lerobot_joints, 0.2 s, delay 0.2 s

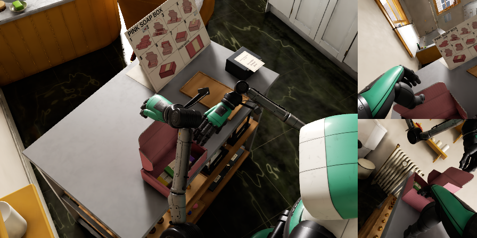R joints 34 30 -8 89 90 -85 -74, 526 -171 798, 13 39 -91, 5 92 40, 96, tips 15 -12 123, 21 102 125, 4 107 125, -13 107 122, -28 105 102. L joints 76 11 -44 94 24 -87 50, 636 -25 1016, 25 -21 -95, -97 3 -26, 30, tips 15 -25 124, 21 -68 126, 4 -70 125, -13 -70 121, -28 -72 109. Torso joints 178. Base. Camera 172 475 1904, 36 -47 -81, -80 -60 -1
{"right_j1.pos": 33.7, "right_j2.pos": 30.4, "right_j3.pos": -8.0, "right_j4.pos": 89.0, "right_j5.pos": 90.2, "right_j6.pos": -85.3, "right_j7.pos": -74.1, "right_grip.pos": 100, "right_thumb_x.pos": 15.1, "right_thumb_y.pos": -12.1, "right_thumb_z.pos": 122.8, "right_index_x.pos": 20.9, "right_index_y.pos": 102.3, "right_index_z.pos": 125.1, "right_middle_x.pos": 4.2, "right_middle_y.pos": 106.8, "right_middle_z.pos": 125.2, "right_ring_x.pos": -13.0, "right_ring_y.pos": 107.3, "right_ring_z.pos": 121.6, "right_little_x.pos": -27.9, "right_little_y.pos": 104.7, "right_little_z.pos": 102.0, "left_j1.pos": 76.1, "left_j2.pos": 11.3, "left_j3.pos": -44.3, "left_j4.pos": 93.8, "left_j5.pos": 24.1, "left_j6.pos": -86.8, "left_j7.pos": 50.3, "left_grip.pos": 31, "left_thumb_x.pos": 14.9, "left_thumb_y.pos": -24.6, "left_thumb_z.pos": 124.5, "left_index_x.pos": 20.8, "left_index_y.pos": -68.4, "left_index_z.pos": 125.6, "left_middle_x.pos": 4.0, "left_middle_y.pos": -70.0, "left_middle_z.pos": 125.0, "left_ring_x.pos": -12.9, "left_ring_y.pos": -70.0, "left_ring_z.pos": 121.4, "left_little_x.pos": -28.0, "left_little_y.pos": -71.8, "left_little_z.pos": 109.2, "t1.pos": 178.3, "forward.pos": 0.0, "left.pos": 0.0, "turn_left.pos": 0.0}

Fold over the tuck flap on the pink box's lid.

{"right_j1.pos": 34.1, "right_j2.pos": 30.6, "right_j3.pos": -9.8, "right_j4.pos": 88.7, "right_j5.pos": 87.7, "right_j6.pos": -85.2, "right_j7.pos": -73.7, "right_grip.pos": 90, "right_thumb_x.pos": 15.1, "right_thumb_y.pos": -12.3, "right_thumb_z.pos": 122.8, "right_index_x.pos": 22.0, "right_index_y.pos": 90.6, "right_index_z.pos": 127.8, "right_middle_x.pos": 5.1, "right_middle_y.pos": 90.0, "right_middle_z.pos": 127.1, "right_ring_x.pos": -12.2, "right_ring_y.pos": 106.8, "right_ring_z.pos": 121.4, "right_little_x.pos": -27.8, "right_little_y.pos": 104.0, "right_little_z.pos": 101.8, "left_j1.pos": 72.5, "left_j2.pos": 12.4, "left_j3.pos": -45.6, "left_j4.pos": 94.9, "left_j5.pos": 21.7, "left_j6.pos": -83.5, "left_j7.pos": 51.1, "left_grip.pos": 17, "left_thumb_x.pos": 14.9, "left_thumb_y.pos": -30.8, "left_thumb_z.pos": 124.4, "left_index_x.pos": 20.8, "left_index_y.pos": -59.6, "left_index_z.pos": 125.6, "left_middle_x.pos": 4.0, "left_middle_y.pos": -62.4, "left_middle_z.pos": 125.1, "left_ring_x.pos": -12.8, "left_ring_y.pos": -63.9, "left_ring_z.pos": 121.3, "left_little_x.pos": -27.1, "left_little_y.pos": -64.5, "left_little_z.pos": 109.2, "t1.pos": 177.5, "forward.pos": 0.0, "left.pos": 0.0, "turn_left.pos": 0.0}
